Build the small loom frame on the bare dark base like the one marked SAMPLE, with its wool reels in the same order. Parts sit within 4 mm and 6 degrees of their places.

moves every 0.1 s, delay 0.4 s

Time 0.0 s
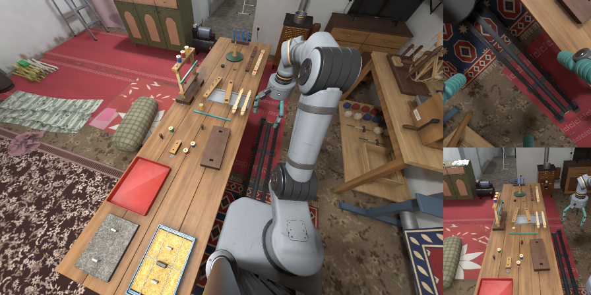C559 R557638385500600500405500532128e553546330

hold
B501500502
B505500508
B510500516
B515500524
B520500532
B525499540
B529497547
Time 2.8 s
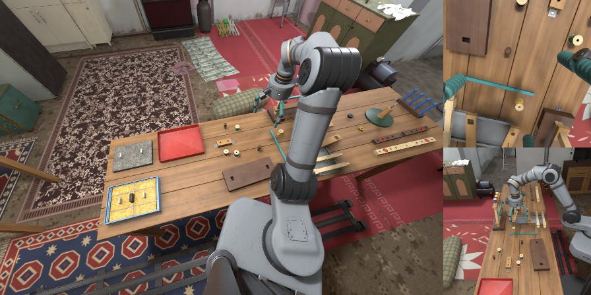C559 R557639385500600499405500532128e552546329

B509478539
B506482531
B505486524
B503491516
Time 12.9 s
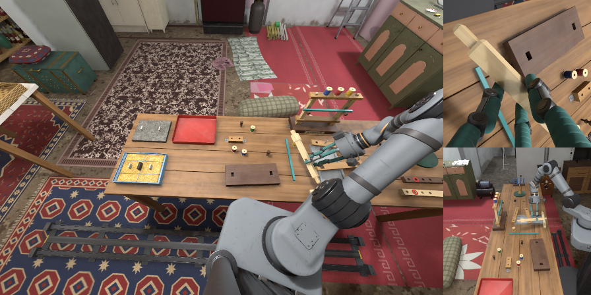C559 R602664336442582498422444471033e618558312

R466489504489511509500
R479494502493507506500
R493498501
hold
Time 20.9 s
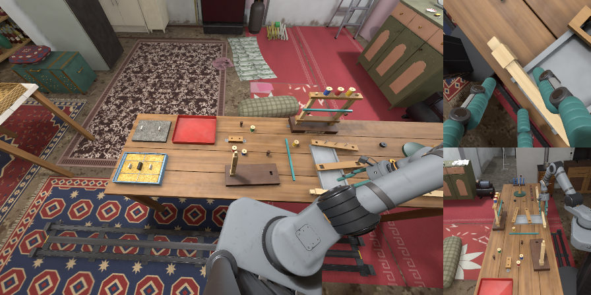C559 R647682309470595499503502600059e635566296

R505509500500500492500
hold
hold
R500500500
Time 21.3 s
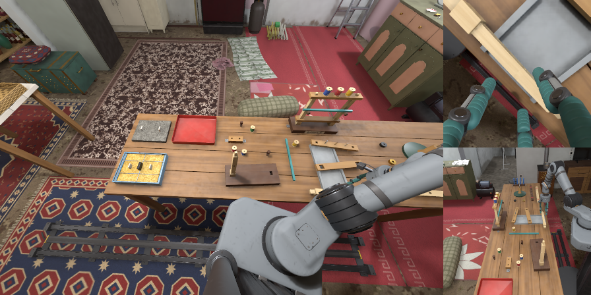C559 R659688306495600500505501600059e634564295

hold
R500505501
R500514501
R500522501
R500526500
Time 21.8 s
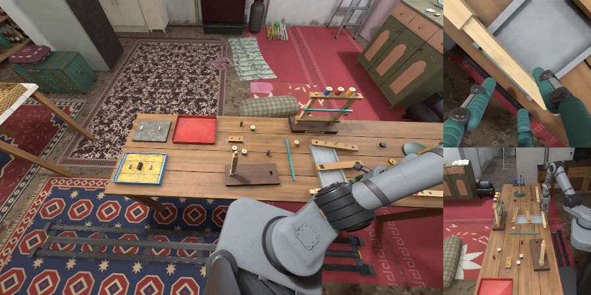C559 R660690306500600500505500600059e633564296

R499524500
R500518500
R500511500
hold
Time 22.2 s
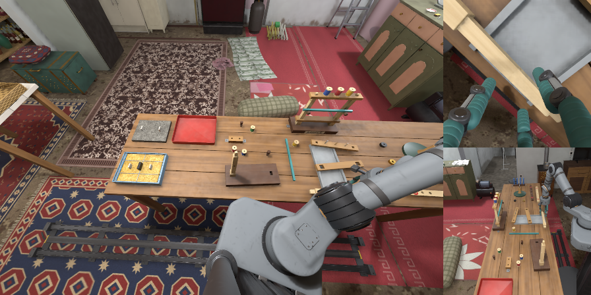C559 R660695306500600500505500600059e636568298

hold
hold
R500500500500500500465
hold
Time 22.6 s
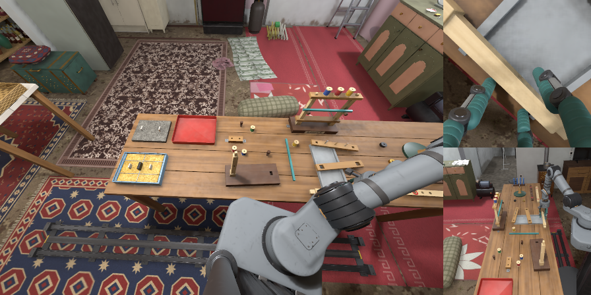C559 R660704306500600500505500600059e639575299

hold
hold
hold
hold
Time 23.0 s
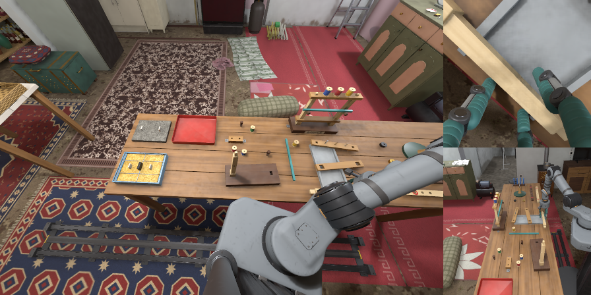C559 R660704306500600500505500600057e639575299

hold
hold
hold
hold
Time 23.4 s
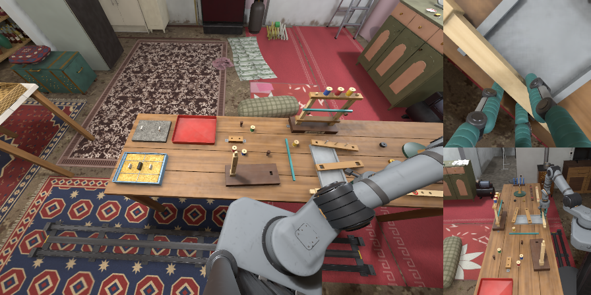C559 R660704306500600500505500600034e639575299

R500497500
R500490500
R499483500
R500479500
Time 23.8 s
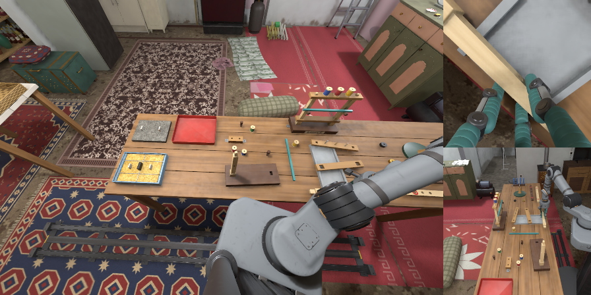C559 R660704306500600500505500600033e639575299

R500479500
R500483500
R500490500
R500496500
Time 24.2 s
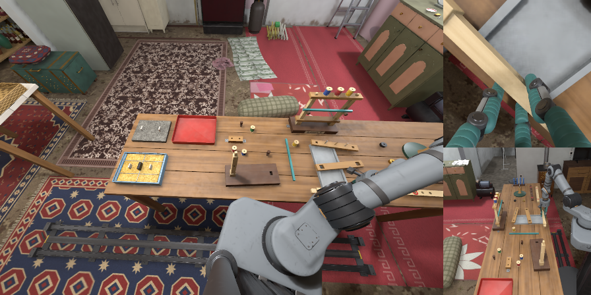C559 R660699306500600500505500600033e638572298

hold
hold
R499494500500503502500
R497487501500507504500
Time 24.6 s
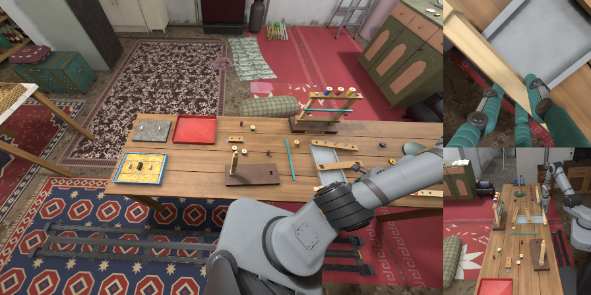C559 R660693306500600500505500600033e635566297

R495483501500512506500
R494482502499515508500
R493482502498516509500
R491484503497517509500
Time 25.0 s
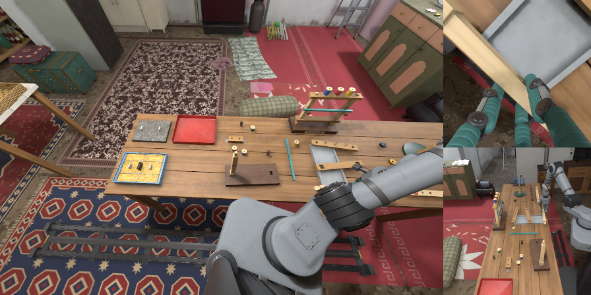C559 R660691306498600500508501600033e634566297

R488485503497517509500
R487485504497517509500
R486486504496516508500
R485487505495516508500
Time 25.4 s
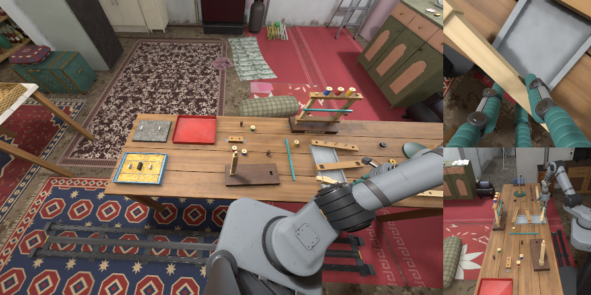C559 R657683307487599499529505595033e633563295

R483487506495516509500
R483487506495516509500
R482488506494516509500
R480488506493516509500
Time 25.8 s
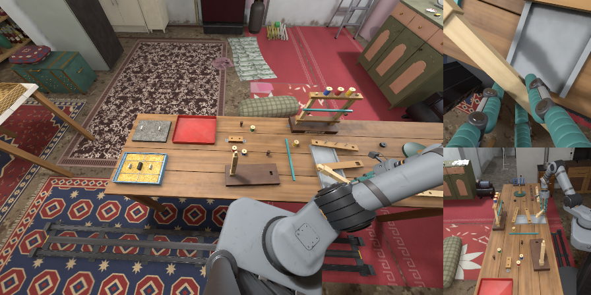C559 R651677309474597499551515585033e632563295

R479488507493515509500
R479489507493515509500
R478490507492515509500
R477490507491515509500
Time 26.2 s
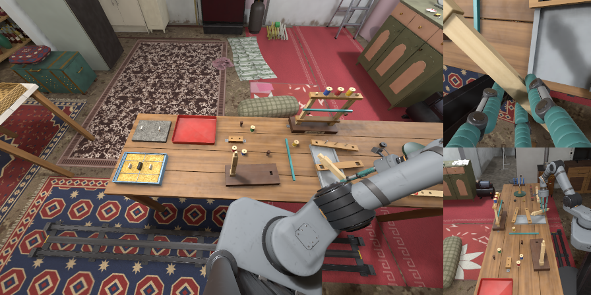C559 R644671312461592498568529568033e632563297

R476490508491514509500
R476491508491514509500
R476492508490514508500
R476492508489513509500
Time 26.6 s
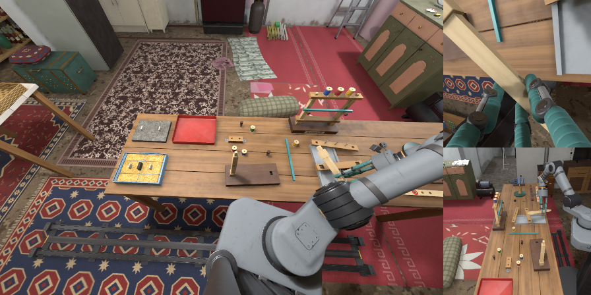C559 R634666315450586498576545547033e631563299

R475492508489513509500
R475492508489513509500
R475493508488512508500
R477494508489511508500
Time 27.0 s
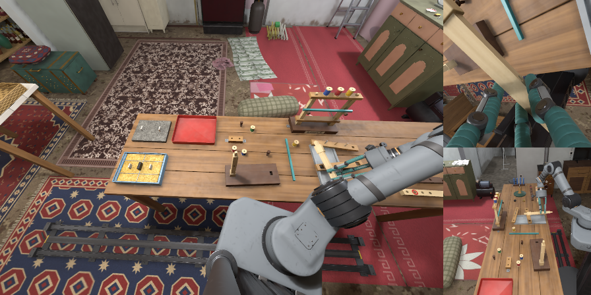C559 R624663318439579498577560522033e630564302

R485496506493507505500
hold
hold
hold
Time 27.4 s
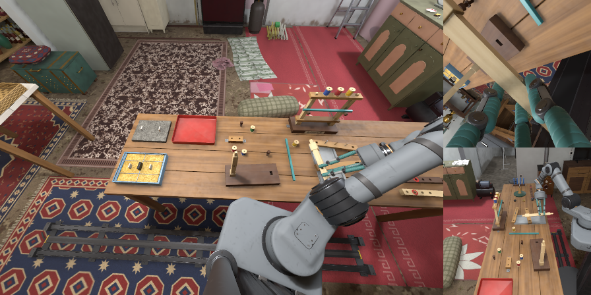C559 R613659322429570497570571496033e629565305

R490498503495505503500
R479496507489509507500
R474495509487510509500
R475494509487510508500
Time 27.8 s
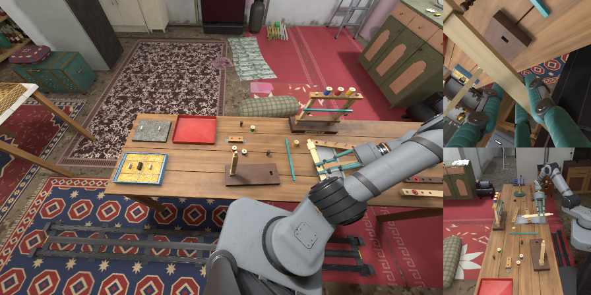C559 R611659323427568497568573491033e629566307

R476495508486510508500
R477496507485510508500
R477496508485509509500
R478496508486509508500
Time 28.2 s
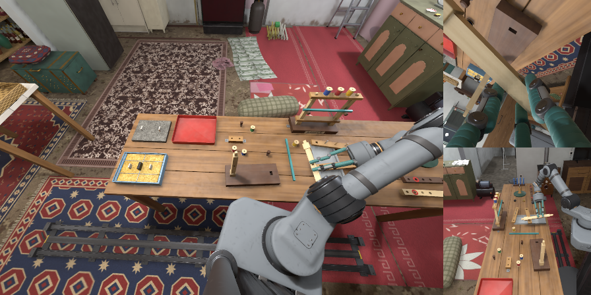C559 R602657326420560497558576471033e628567309

R479497507486508508500
R479498506485508508500
R480498507484507508500
R481498507484506508500
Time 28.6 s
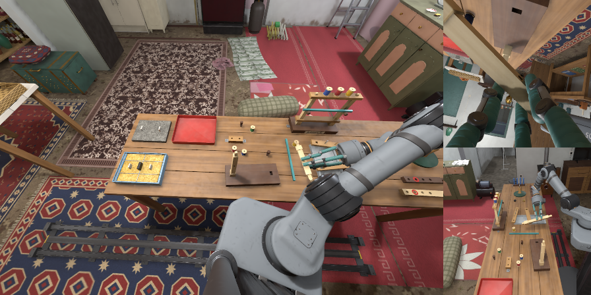C559 R592655329413549497543573447033e627571314

R483499506484506508500
R484499506484506508500
R485499505484505508500
R485500505484504508500
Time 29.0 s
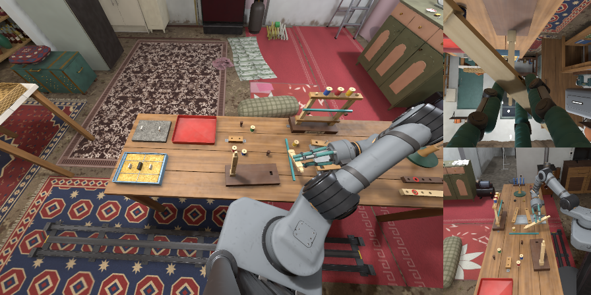C559 R583654332407537496528562427033e627575318

R487500504484504508500
R488500504483504508500
R490501503483503508500
R492502503483502508500
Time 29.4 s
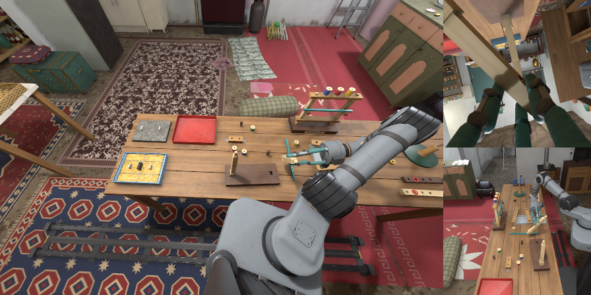C559 R576654335403524496515545412033e627582322

R494502503484502507500
R495502502485501506500
R496502501489501505500
R498502501492501504500
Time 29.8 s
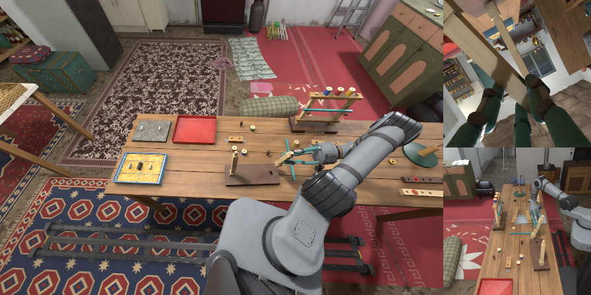C559 R571654336401511496506522403033e627590326

R499501500
hold
R500500500500500500500
R500500500
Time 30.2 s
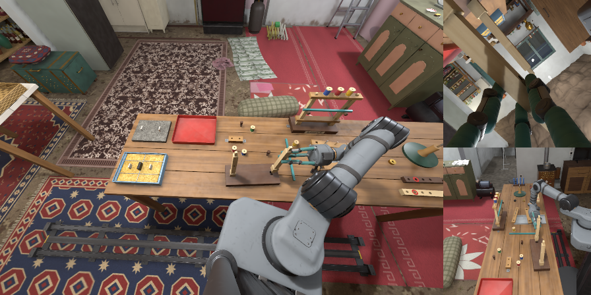C559 R569655337400501497503503400033e628598328

R500501500
R501504500
R501508500500499500500
R500509500
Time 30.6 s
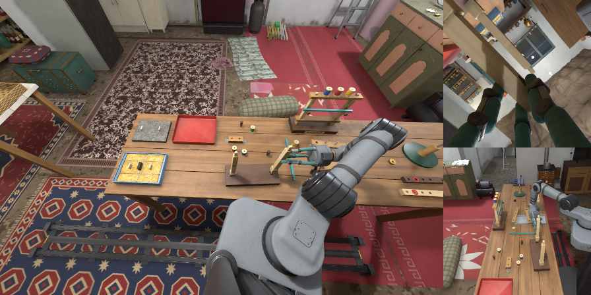C559 R569655337400500497503500400033e628599328

R500509501
R500509501
R500510500
R500511500
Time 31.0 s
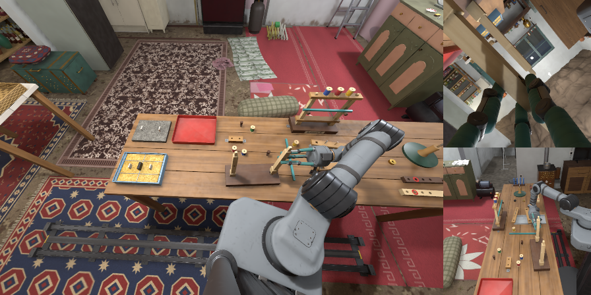C559 R569658337400500496504500400033e628601328

R500512500
R500508500
hold
hold
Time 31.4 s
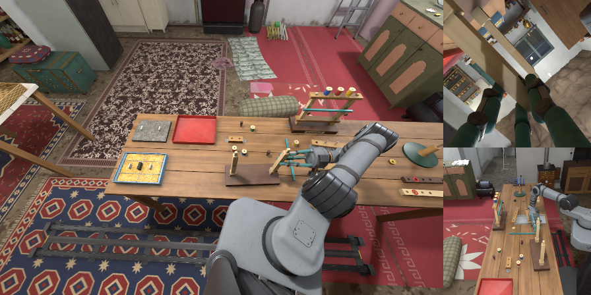C559 R569662338400500496504500400033e628606329

R500501499500500499522
hold
hold
hold
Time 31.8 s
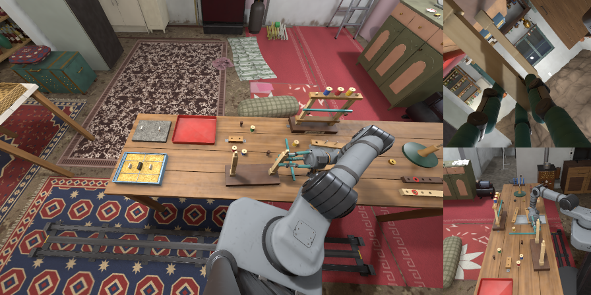C559 R569664338400500496504500400033e628609329

hold
hold
R502500501
R512500501
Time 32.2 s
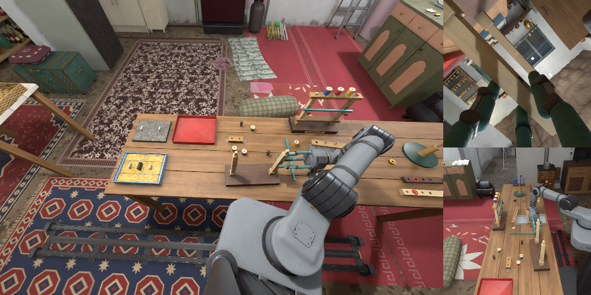C559 R569665337400500496504500400048e628609329

R523500501501500500528
R528500501504500499500
R527501501508500497500
R520502501512499495500
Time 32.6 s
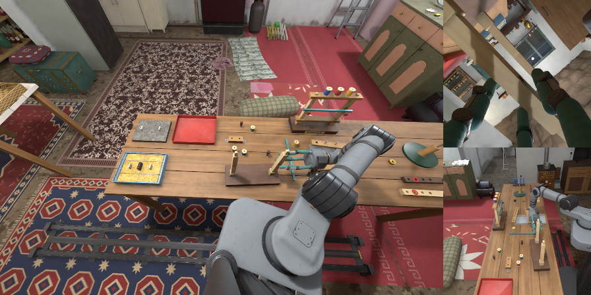C559 R570665338400500496504500400055e628609329

R513502501516499493500
R510502501518499492500
R511502501518498492500
R513503501517497492500
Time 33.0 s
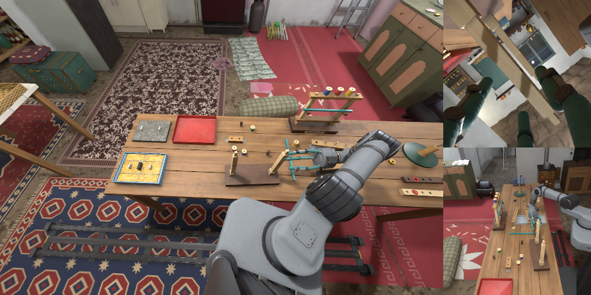C559 R581665338400504496504509400070e632610325

R514503501517497492500
R514503501517496492500
R515503501517495492500
R517504502517495493500
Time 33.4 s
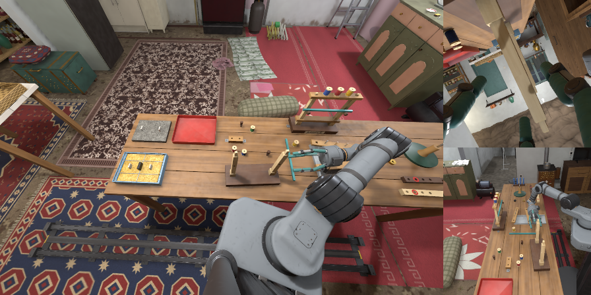C559 R586666338402517496510533406083e633604323

R518504502517495493500
R518504502517494492500
R519504502517493492500
R520505502516493492500
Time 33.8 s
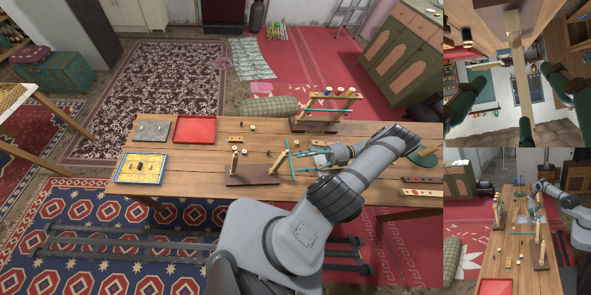C559 R593667339405530496520554419083e634599322

R521505502516493492500
R521504502516492492500
R521505502515491492500
R522505502515491492500
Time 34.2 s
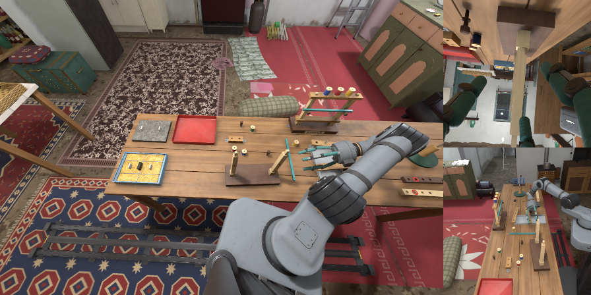C559 R601669340409541496534570437083e635596320

R523505502515491492500
R524505502514490492500
R523506502514490492500
R523506502514490492500
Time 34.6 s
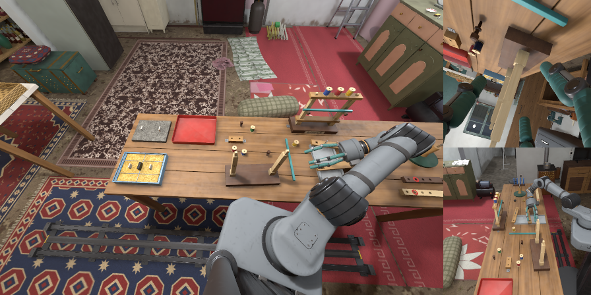C559 R610671340415553496550577460083e635594319

R523505502514489492500
R524505502513488492500
R524506503512488492500
R523506503512488492500
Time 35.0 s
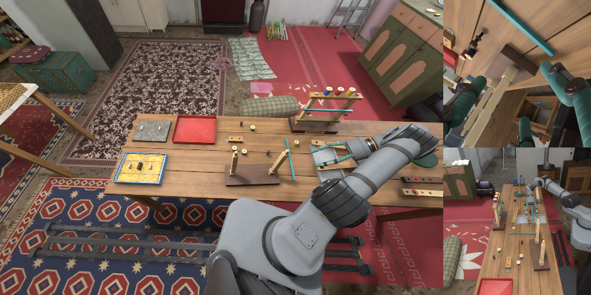C559 R621674341423563497563576486083e637594317

R523506502512487491500
R524506502512487491500
R523506502511487492500
R523506502511486492500
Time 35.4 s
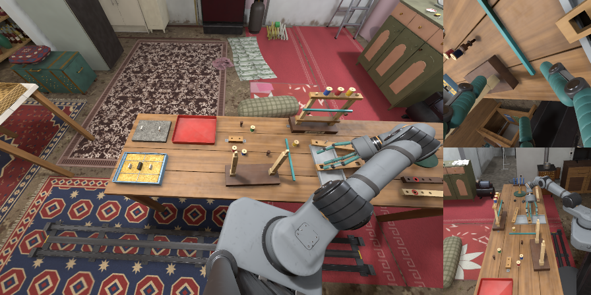C559 R631676342431573497572568513083e638595316

R523506503511486491500
R522506503510486491500
R521505502509485492500
R521506502508485492500
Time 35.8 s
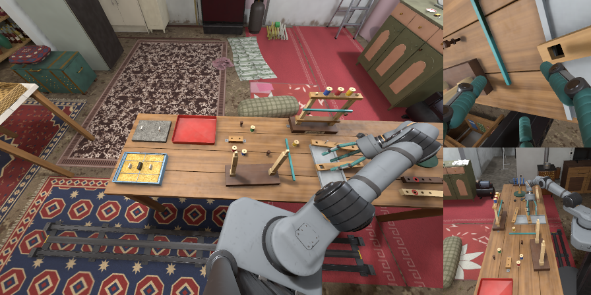C559 R641679343442581497574555538083e638596315

R521506502508485491500
R520506502508484491500
R518505502507484492500
R518505502507484491500
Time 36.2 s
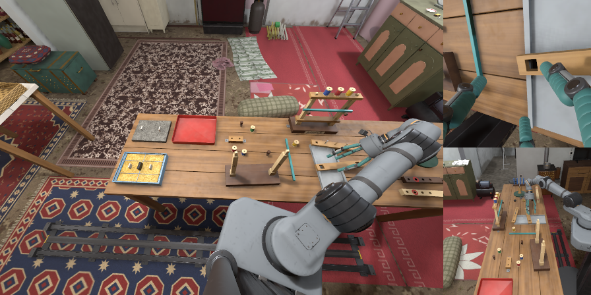C559 R650681344453588498569538562083e639596315

R517505502506484491500e499491497
R515505502505485492500
R514505501505486493500
R510503501504489494500
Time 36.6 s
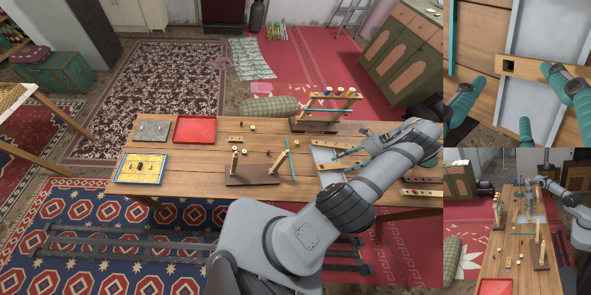C559 R659684344464593498555523580083e639596315

R506502501502492495500
R503501501501496498500
hold
R501500500500500500500
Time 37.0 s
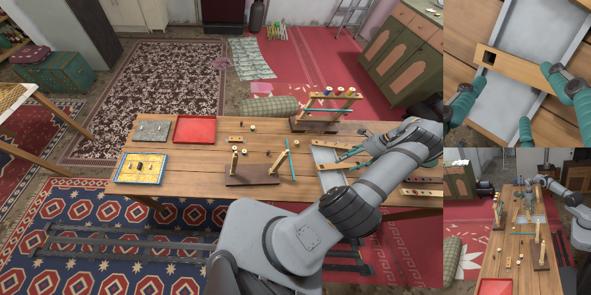C559 R665686345476597499538510592083e638593314

hold
R500500500
R502502500501497498500
R505503500502492496500
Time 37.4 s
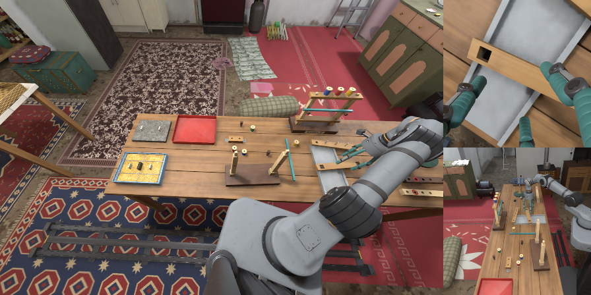C559 R666686345479598499533508594083e638591314

R508504501502488494500
R509505502502485493500
R509506502502484492500
R508506501502483491500
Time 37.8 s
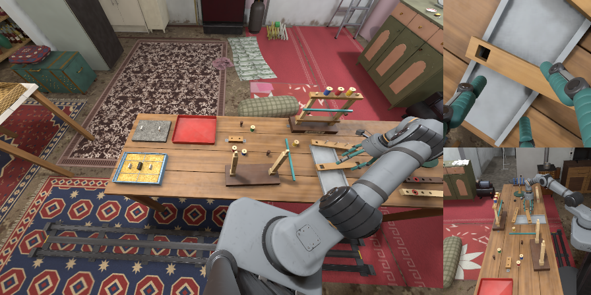C559 R667687345481598499530507595083e638591314

R506510500502484492500
R504515500501487493500
R502524500500492496500
R501530501
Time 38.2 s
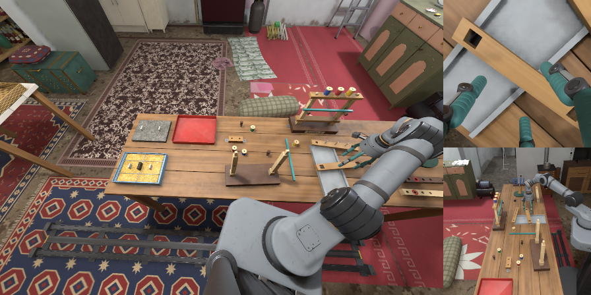C559 R670689346491600499508502600083e636588314

R501527501
R500519500
R500510500
hold
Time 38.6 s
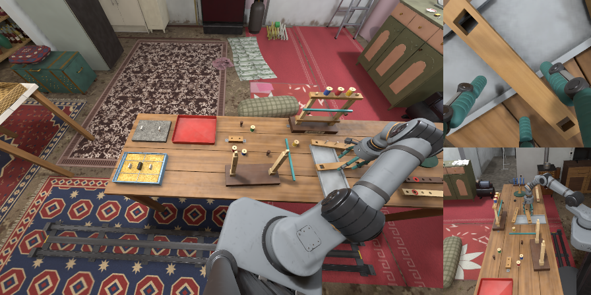C559 R672697346499600499491501600083e635588315

hold
R500500499500500500465
hold
hold
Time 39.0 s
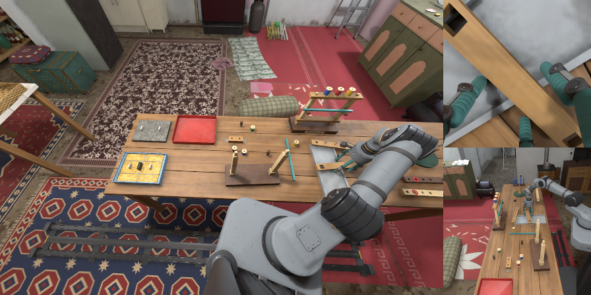C559 R672704346500600499492501600083e636594317

hold
hold
hold
hold
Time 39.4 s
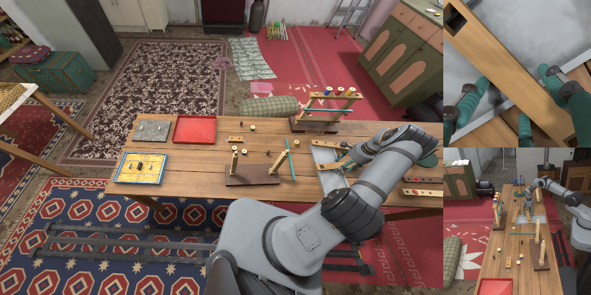C559 R672704346500600499492501600071e636594316

hold
R500499500
R500493500
R500486500
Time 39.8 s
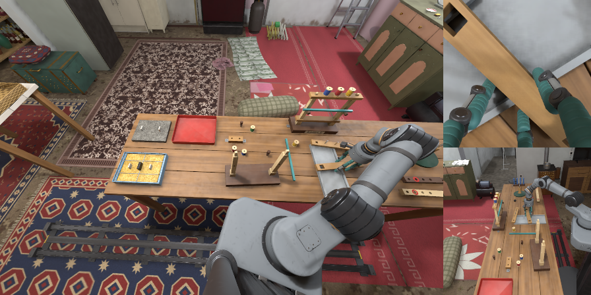C559 R672704346500600499492500600057e636594316

R500480500
R500478500
R500481501
R500486501500500500500
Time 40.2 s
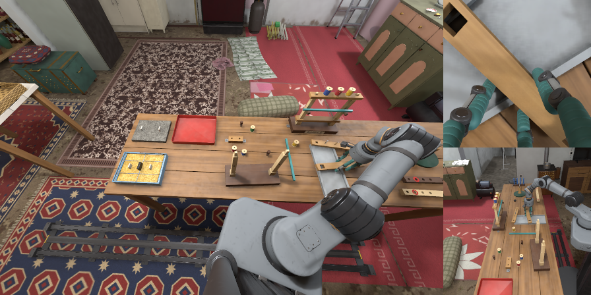C559 R672702346500600499492501600057e636593316

R499493500
hold
hold
hold
